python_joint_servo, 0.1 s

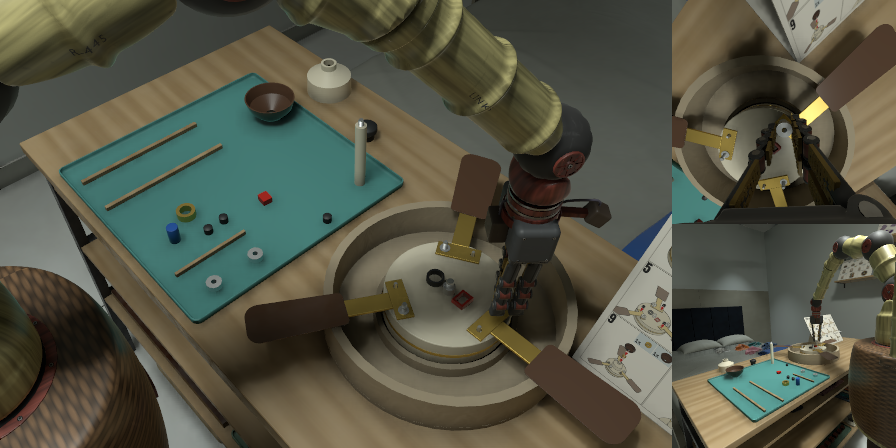R joints 22 32 30 73 0 44 -165, 647 -244 115, 0 0 -100, -59 -80 0, 23. Torso joints 254. Base. Camera 135 -542 868, 40 54 -74, 79 -61 -1
arm.servo_j([0.379, 0.564, 0.521, 1.277, 0.005, 0.772, -2.887])
arm.gripper.move(0.023)
torso.move(0.254)
base.move(0.000, 0.000, 0.000)

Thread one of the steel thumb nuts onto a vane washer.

arm.servo_j([0.376, 0.559, 0.522, 1.281, 0.005, 0.771, -2.884])
arm.gripper.move(0.000)
